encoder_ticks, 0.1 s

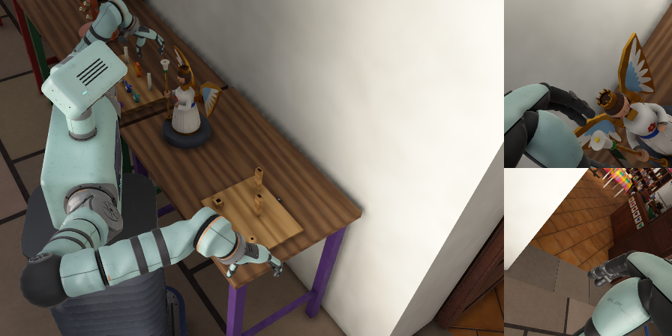R joints 42 128 -27 113 135 -67 36, 372 -423 490, 0 0 -100, 100 0 0, 81, tips 13 -10 103, 18 89 104, 3 90 105. L joints -30 53 82 129 129 -133 54, 166 545 391, 1 8 -100, -97 -25 -3, 56, tips 13 -5 104, 20 -73 106, 6 -74 105. Torso joints 351. Base. Camera 222 -992 1433, 15 67 -73, 99 -15 6
2525,3505,1744,3334,3588,1283,2457,81,13,-10,103,18,89,104,3,90,105,1705,2655,2977,3521,3517,539,2665,56,13,-5,104,20,-73,106,6,-74,105,351,0,0,2048

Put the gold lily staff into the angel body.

2526,3506,1742,3335,3588,1284,2456,81,13,-10,103,18,89,104,3,90,105,1704,2655,2977,3518,3518,540,2665,56,13,-5,104,20,-73,106,6,-74,105,351,0,0,2048
